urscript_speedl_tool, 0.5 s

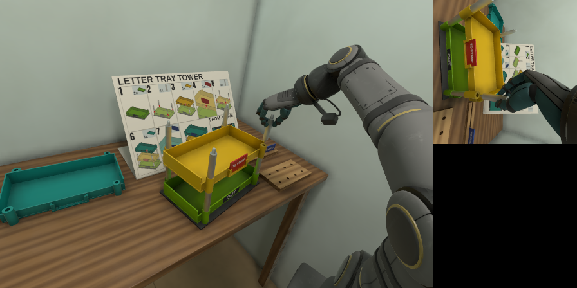R 171 230 523, 10 88 46, -98 0 22, 9, tips 11 29 105, 18 50 104, 3 50 103. Camera 450, 6 51 86, 99 -12 0

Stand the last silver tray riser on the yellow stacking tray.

speedl(in_tool([0.011, 0.002, 0.017, 0.02, -0.01, -0.01]), a=5)
rq_move(255)
set_thumb([0.000, 0.000, 0.000])
set_index([0.000, 0.000, 0.000])
set_middle([0.000, 0.000, 0.000])
